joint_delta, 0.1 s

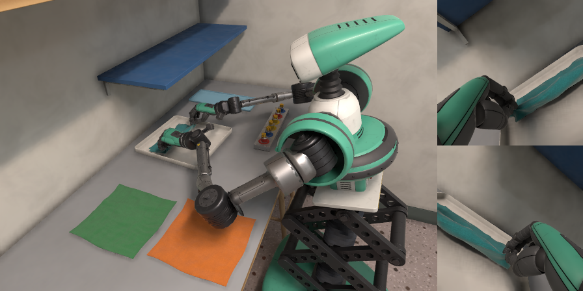R joints 67 45 -64 103 6 -49 70, 682 -129 49, 53 11 -84, 84 6 53, 0, tips 14 48 120, 21 56 125, 5 57 124, -12 52 122, -28 54 110. L joints 69 38 -67 101 2 -53 73, 681 76 50, 54 -12 -84, -84 6 -55, 0, tips 16 -56 117, 23 -57 124, 5 -55 124, -13 -52 122, -28 -54 109. Torso joints 152. Base. Camera -28 901 760, 41 -72 -56, -88 -47 -5

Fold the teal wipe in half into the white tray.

R488511499522495490507500t509539470i498472485m500487493r500500500l500501500 L500513484522497487513500t507471477i496527486m500512494r500500500l500499500 B500500500
